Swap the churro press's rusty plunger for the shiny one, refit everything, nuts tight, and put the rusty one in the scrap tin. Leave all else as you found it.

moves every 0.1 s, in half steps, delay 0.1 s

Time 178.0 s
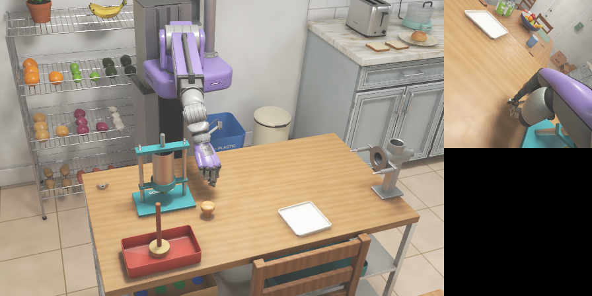C534 R504744577499600500544500410000t515537622i516565623m507533577r492529570l484530560e485694625

R486348497m500499496r500500496
R478350493500496500500t500506498i501492499m500500497l500501499
R473350491500494500500i501493499
R458354486
R444362483502496499500t501508498m500501499r500501498l501500501
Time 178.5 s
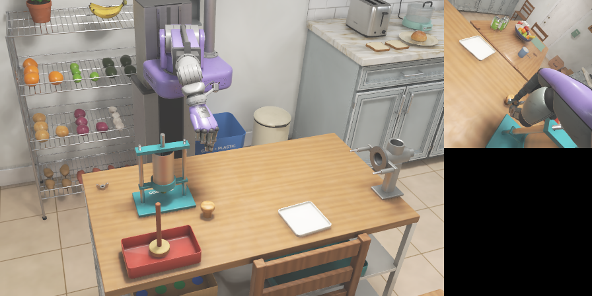C534 R499708576500600499548500412000t515537622i516564623m507532573r492529566l483531557e481665624

R431390477502496499500
R421428472t501508497i501494499r500501498
R428476474500498500500
R449516483
R473532491
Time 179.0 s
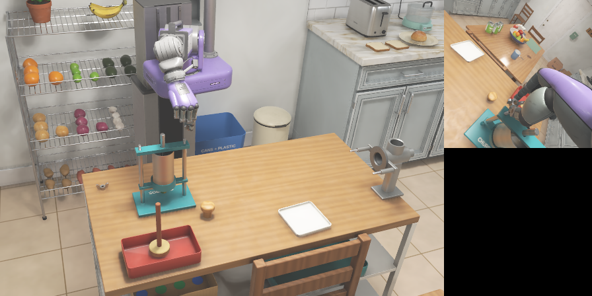C534 R483690570500600500550500413000t515537622i516564623m507533572r492529566l484531557e468646617

R489522498
hold
hold
hold
R500506500500498500500
R500514500
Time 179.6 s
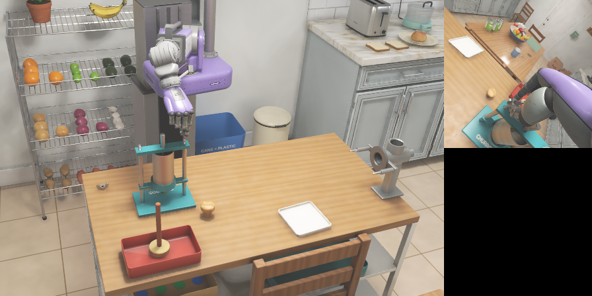C534 R481694569500600500550500413000t515537622i516564623m507533572r492529566l484531557e465650616

R500516500
R499514503
R499514503
R498516501
R500516500
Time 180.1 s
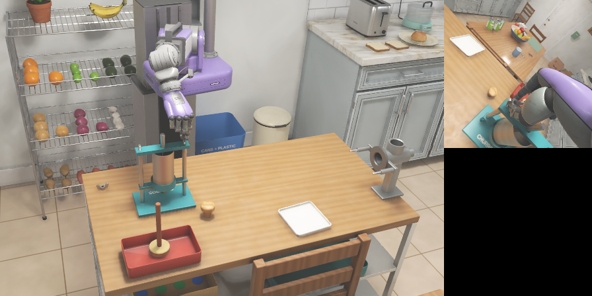C534 R481697569500600500550500414000t515537622i516564623m507533572r492529566l484531557e465653616

R500514500
R501508502
hold
hold
hold
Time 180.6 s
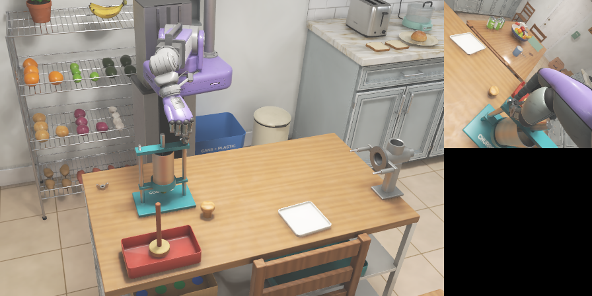C534 R481700569500600500550500414000t515536622i516565623m507533572r492529566l483531557e465656616

Rt500504499i500497500r500500499l500500501
Rt501500500i500501500r500500499l500500499
Rt500499500r499500500l501500500
Ri500501500r499500500l501500500
R498496501t500499500i500501500r500500501l500500501
Rt500499500i500501500r501500500
Rt500495499i500505500m500500501l500500501
R501498502t500489500i499508500m500501507r500500504l500500502
Rt500487500i499510500m500502506r499501507l500500508
R496496501500502500500t500489500m499502510r499501506l499500506
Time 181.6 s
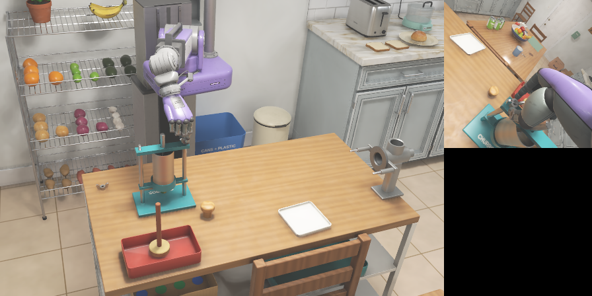C534 R481700569500600500550500414003t515533622i516568623m507533572r493529566l483531558e465655616

R477496502500506500500i500503500m499502505r499502507l499501507
R459496505500508500500i500499500r499501503l500500502
R457496523500510500500i500499500m500501503r500501504l500501506
R468498540500512500500m500501503l500501505
R492498552498512501500i500498500r500500502l500501504
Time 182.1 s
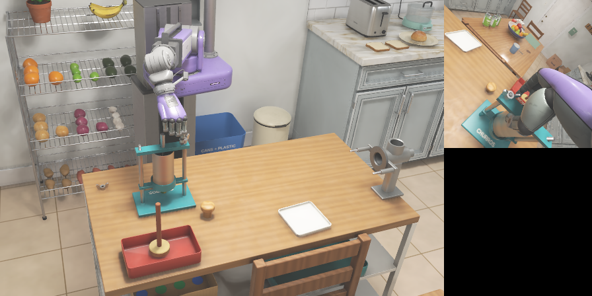C534 R475699570500600500546500411021t515520622i515577623m506536582r491531576l482531566e461655618

R515498552500512500500i500496500m500501502l500501502
R539500536500508500500m500500502
R551500515i501494500
R548500486i501495500
R538500464m500500501
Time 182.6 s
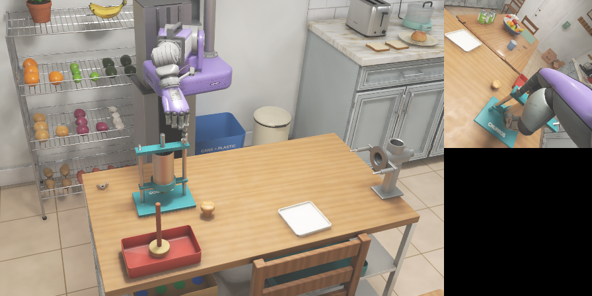C534 R479699580500600500539500408020t515520622i515574623m506536586r491531578l482532570e466656628

R511500451i500501500
R487500449i500503500
R463498465i500506500
R449498485i499507500
R449498513i499506500
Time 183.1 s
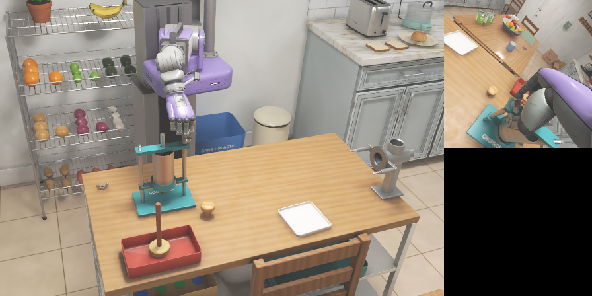C534 R481700570500600500539500408018t515520622i516570623m506536587r491531578l482532570e467655618

R460500534i499504500
R485500551i499501500
R509500552i499498500
R534498539
R548498520i501494500
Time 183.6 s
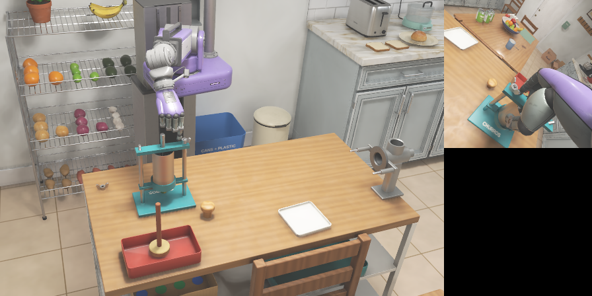C534 R475700577500600499539499408023t515520622i514581623m506536587r491531578l482532570e462656626

R550500492
R544500469i501495500
R518500452i501499501
R494500449
R466500461i500504501
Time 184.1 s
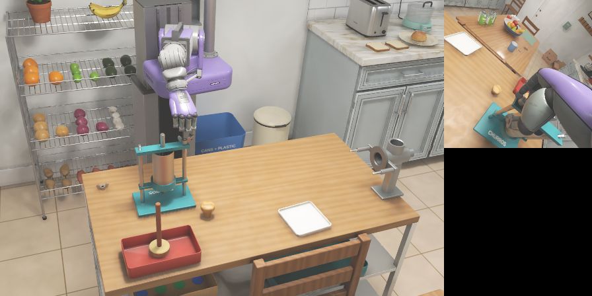C534 R484700575500600500539500408018t515520622i515570623m506536587r491531578l482532570e470655623

R450500480i499505500
R448498509i499506500
R458498531i499504500
R480500548
R503500552
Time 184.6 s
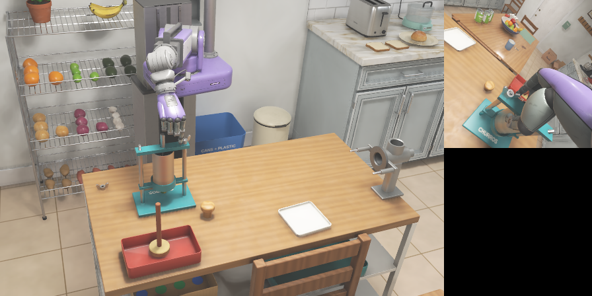C534 R475700572500600500539500408022t515520622i515577623m506536587r491531578l482532570e462655621

R529500543i500497499
R548498525
R552500495i501495499
R545500472
R521500454
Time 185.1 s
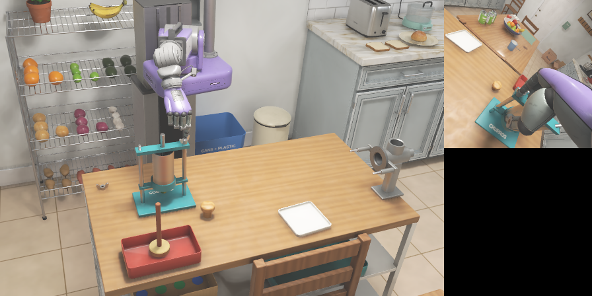C534 R481700579500600499539499408020t515520622i515574622m506536587r491531578l482532570e467656628

R496498450i500502501
R469498458
R453500477i499504501
R448500505i499505500
R455500528
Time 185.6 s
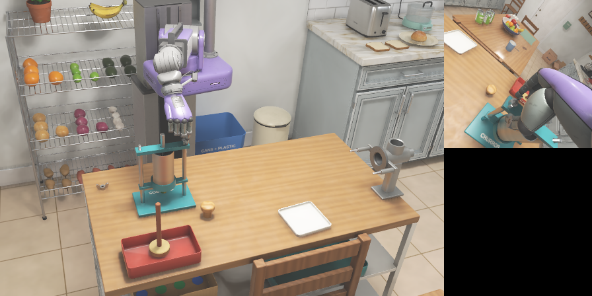C534 R479700569500600500539500408020t515520622i516573623m506536587r491531578l482532570e466656618

R476500545i499501500
R498500552
R526498546i500496500
R545498528
R552500502i502493500
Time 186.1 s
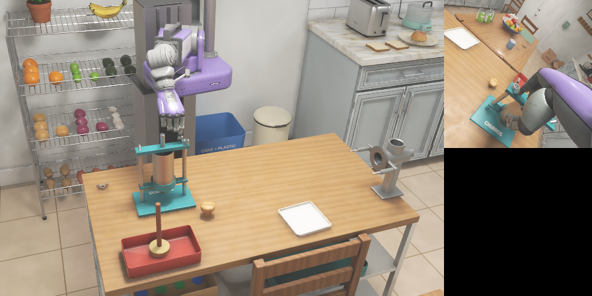C534 R475700578500600499539499408023t515520622i513580623m506536587r491531578l482532570e463656627

R548500475i501497500
R526500456
R502500450
R474498460i500504500
R462498478
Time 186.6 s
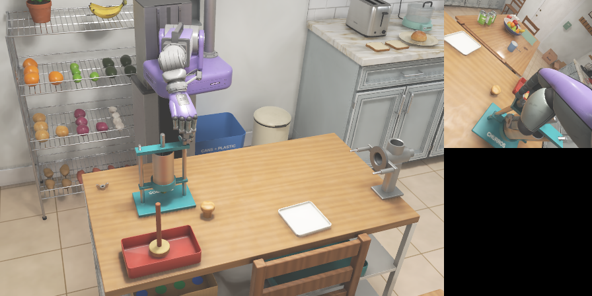C534 R484700573500600500539500408019t515520622i516571623m506536587r491531578l482532570e469656622

R474500488i499505500
R498504490
R512506491i499502500
R513504495i499500500
R508502499i500499500
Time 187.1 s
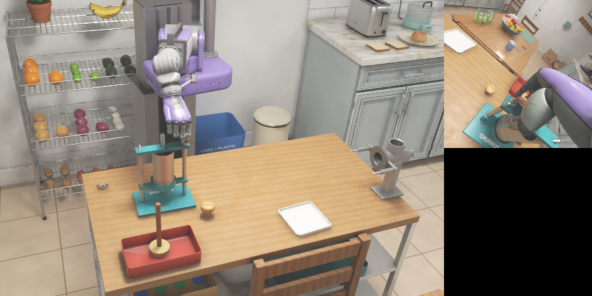C534 R480701569500600500539500408021t515520622i515576623m506536587r491531578l482532570e467656617

hold
hold
hold
R500500500500496500500t500503500i500498500
R498500501500494500500t500504500i500497500
Rt500504500i500497500
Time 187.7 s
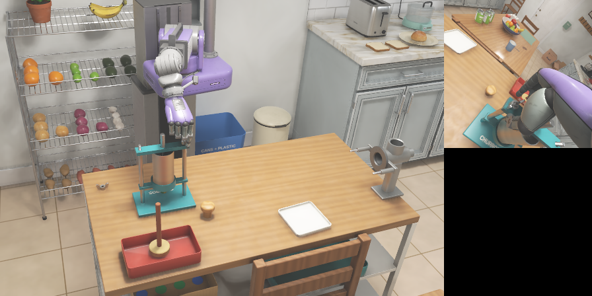C534 R481702568500600500540500408020t515520622i515575623m506536587r491531578l482532570e467657617

R499500503500500500500t500504500i500496500
Rt500503500
Rt500503500i500497500
Rt500503500i500497500
Rt500504500i500497500
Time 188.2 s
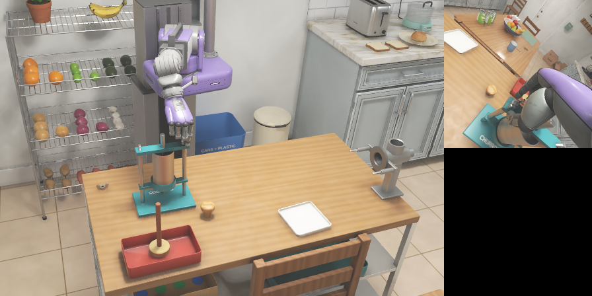C534 R481702568500600500541500409013t515526622i515570623m506536587r491531578l482532570e467657617

Ri500497500
R500498500500506500500t500504500i500496500
R500498500500534500500t500504500i500496499
R501498502500566500500t500504500i501495499
R499498503500590500500t500501500i501497500
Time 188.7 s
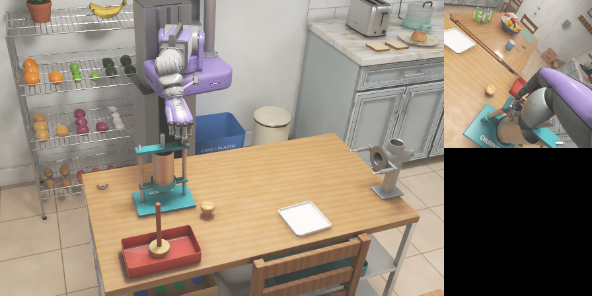C534 R481702568500600500534500406005t515530622i515565623m506536587r491531578l482532570e469657618

R501498502500598500500i500504501
R500498500500602500500t502512495i501492498m500499498r500499498l501500499
R500498500499602503500t504526489i503478493m500498496r500499496l501499496
R500500500499602503500t506530487i504472490m500498496
R500498500499602503500m500498496r500499496l501499496
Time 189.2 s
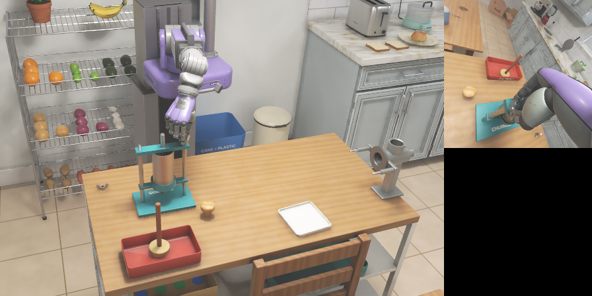C534 R481702568501600500455501411000t513534621i516561622m506535585r491531577l482532569e486657619

R497498499501602502500t507527487i504475490m500498496r500499496l501500496
R497498499501600502500t508528486i504473489m500498496r500499496
R498498501501586502500t509529485i504473489m500499496r500499496l501500496
R499498503500570500500m500499496r500499496l501500496
R497498503502542499500t512529485i505473489m500499496r500499496
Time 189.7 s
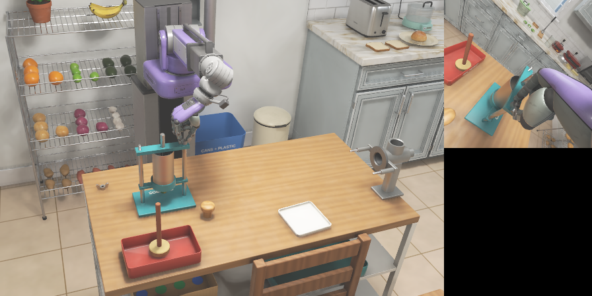C534 R482702568500600499404500472000t508536620i516560622m506533579r492529572l483531562e501656604

Rt514529485i505472489m500499496r500499496l501500497
Rt515530485m500499496r500500496l500500497
hold
Rt515533484i505470487m500500497r500500497
R498498505500496500500t508518494i502484495m500500499r500500499
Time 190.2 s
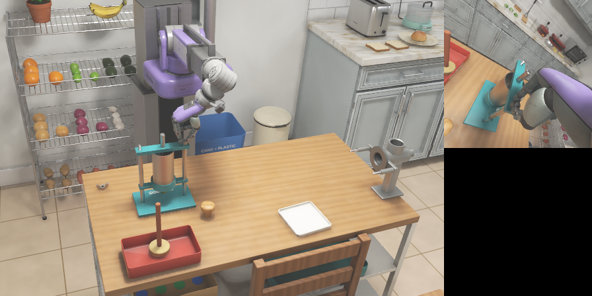C534 R482702568500600500401500489000t507536620i517560622m507532574r492529566l483531557e503656599

R498496505500484500500t499500500i499500500m500500501r500500501l500500501
R499496503500474500500t499499500i499501500m500500502
R499496503502470499500
R498498505500476500500t500500499i500501500
R497498503500486500500t500499499
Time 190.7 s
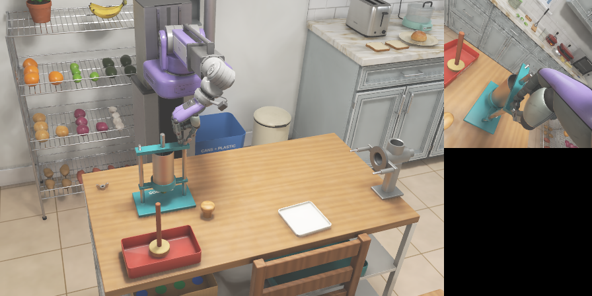C534 R482702568500600500404500473000t507534621i516562622m507532574r492528567l483531557e501656603

Rt501495499i500505500m500500501r500500501l501500501
Rt505490500i499510500m500502506r500501504l500500506
Rt506489501i498514500m500503509r500501506l500500508
Rt506492502m500501504r500502506l499500505
Ri499503500m500501503r499502505l500500505
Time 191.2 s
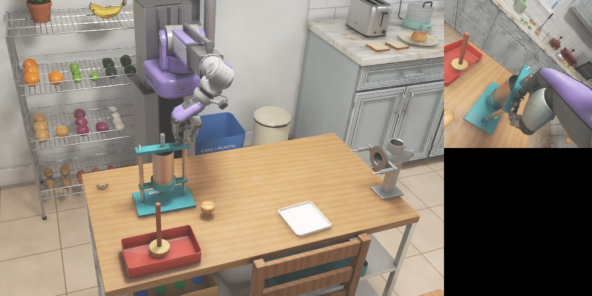C534 R481702568500600500405500470015t512524621i515573623m507534581r492529572l483531563e501656604

R499492503t503503501m500502505r499502505l499502507
R499468503t501504500i500496500
R494444502500498500500
R478430504500492500500t500501500i500497500
R456436508500488500500i500497500
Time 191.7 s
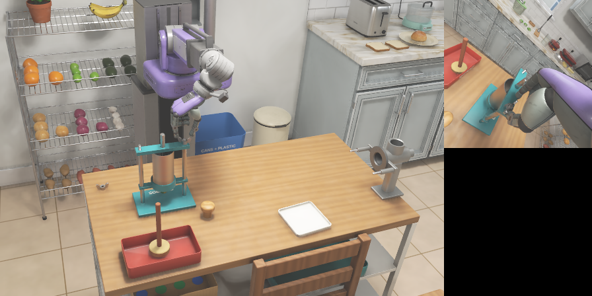C534 R481695568500600500405500469014t515525622i515573623m507536586r491532578l482532570e500652604

R424458514500484500500
R399488517500480500500t500502499i500501500
R381520519500474500500t501509498i501495500m500500499r500499498l501500499
R377540521500470500500t500501500i500501500m500501500r500500499l501500501
R380556522498466501500t500502500i500499500
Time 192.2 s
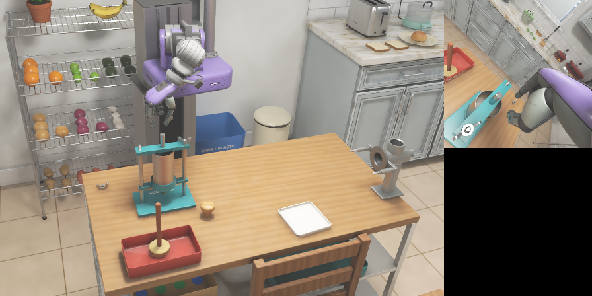C534 R459690572500600500412501453008t515529621i516569623m507536586r491531578l482532570e483646611

R384568520498466501500t500496501l500500501
R390578520498464501500
R394586519500464500500
R402592518499464503500
R408600516499464503500t500499500
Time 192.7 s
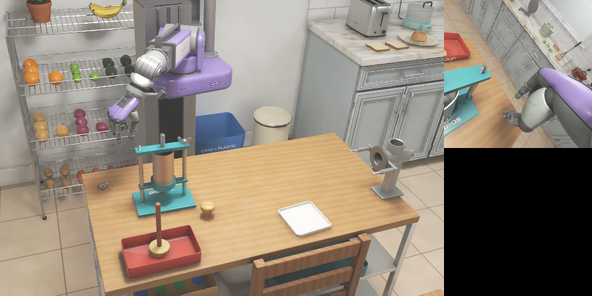C534 R432709576501600501430501429012t515526622i515570623m507537587r491532578l482532570e455661622

R420606513498466501500
R428614512500470500500
R444618510500474500500
R458618507500478500500
R476600505498484501500
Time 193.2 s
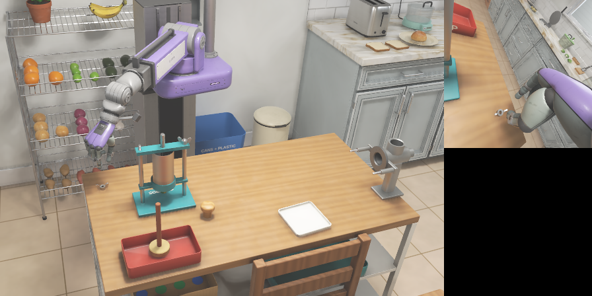C534 R414736579500600501451501413012t515526622i515570623m507537587r491532578l482532570e434682628

R488576502498490501500
R497542503
hold
hold
hold
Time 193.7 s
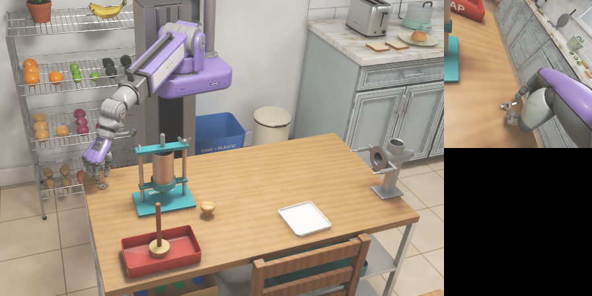C534 R411749579500600500457500410012t515526622i515570623m507537587r491532578l482532570e429696629

R502498499
hold
R502498499
R502498499
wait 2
R500502500500498500500
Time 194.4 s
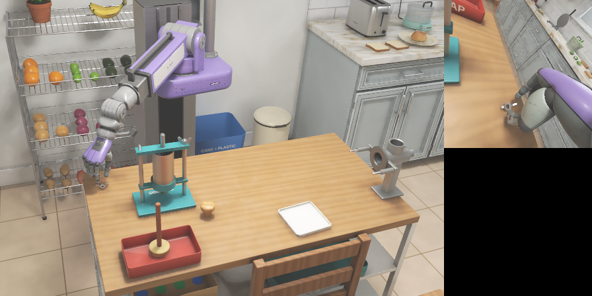C534 R412749579500600500456500410012t515526622i515570623m507537587r491532578l482532570e430695629

R499512498500482500500
R497524497500468500500
R497532497500472500500
R499532498
R500524500
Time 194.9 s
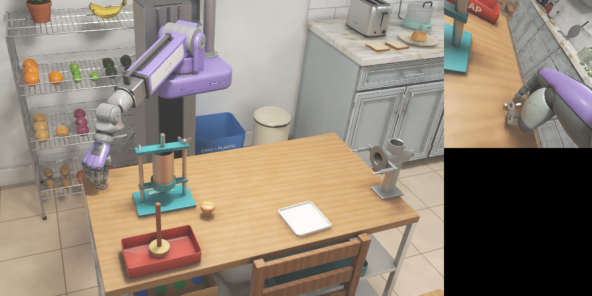C534 R411754578500600500471500404012t515526622i515570623m507537587r491532578l482532570e426699628

R501516502
R501508502
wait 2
Rt500502500
Rt500505500i500497500
hold
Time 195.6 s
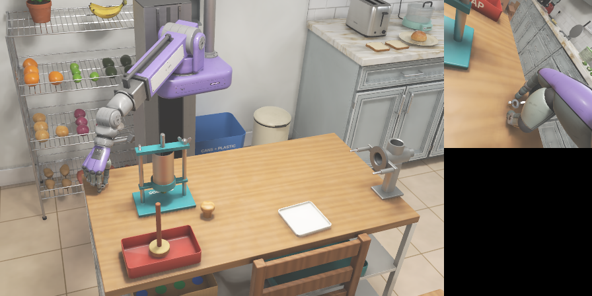C534 R411757578500600500472500404012t515526622i515570623m507537587r491532578l482532570e426702628

Rt500505500i500497500
Rt500504500i500496500
Rt500504500i500496499
Rt500504500i501495499
Rt500504500
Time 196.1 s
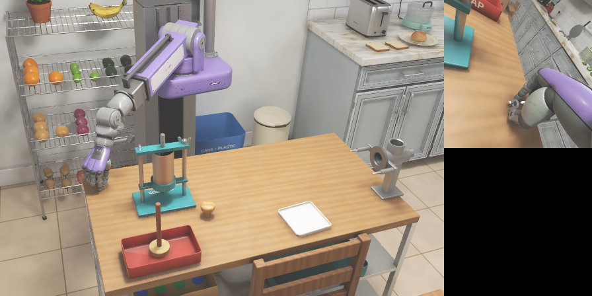C534 R411757578500600500471500404002t515533622i516564622m507537587r491532578l482532570e426702628

Rt500501500i500504501
Rt500505498i499500500m500499499r500499498l501500499
Rt501509496i501494499m500498496r500499496l501499496
Rt501512496i501489498l502499496
Rm500498496r500499496l502499496
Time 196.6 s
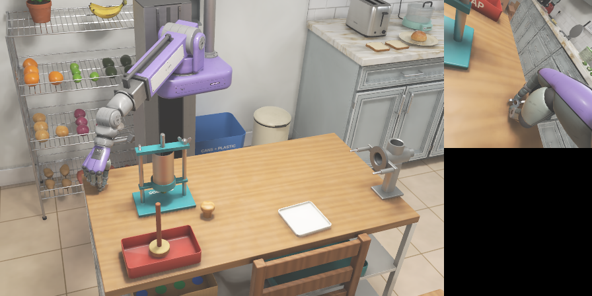C534 R411757578500600500471500404000t516536621i516565622m507536584r491531576l482532568e426702628

Rt500509497m500498496r500499496l502500496
Rt501511496i502488497m500498496r500499496l501500496
R499500503i502489498m500499496r500499496l501499496
Rm500499496r500499496l501499496
Rm500499496r500499496l501500496
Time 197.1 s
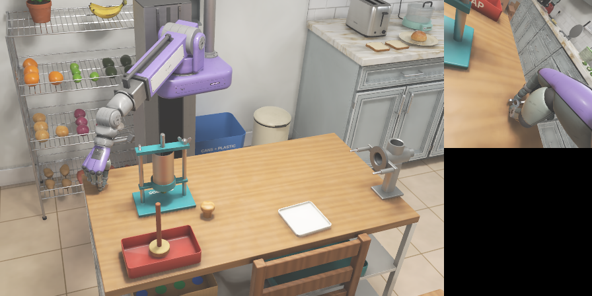C534 R411757578500600500471500404000t516537621i516564622m507533579r491530571l483531561e426702628

Rm500499496r500499496
Rm500499496r500499496
Rm500499496r500500496l500500499
R502482499500498500500t501510497i501491498m500500497r500500496
R504450499500496500500t501509497i501492498m500500497
R512412493500488500500t501508497i501493498m500501498r500500497
